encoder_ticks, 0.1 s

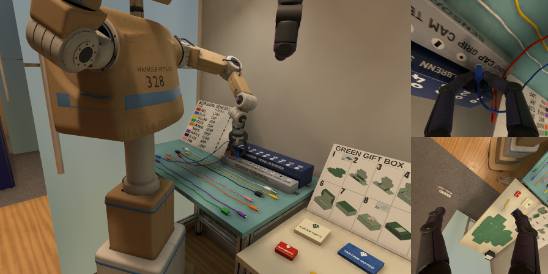R joints 151 5 146 70 58 76 116, 418 -397 1372, 0 0 -100, 0 100 0, 126, tips 0 -74 146, 0 74 147. L joints 78 55 -124 103 -67 -31 148, 273 492 912, -1 39 -92, -99 -11 -4, 12, tips 0 13 146, 0 -16 148. Torso joints 670. Base. Camera 413 -678 1352, -25 92 -29, 96 27 3
3764,2107,3713,2846,2712,2912,3362,126,0,-74,146,0,74,147,2941,2673,633,3218,1291,1699,3731,12,0,13,146,0,-16,148,670,0,0,2048

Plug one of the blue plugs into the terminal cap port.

3766,2108,3715,2845,2712,2915,3363,126,0,-74,146,0,74,147,2964,2682,650,3256,1244,1705,3761,20,0,19,146,0,-20,147,669,0,0,2048
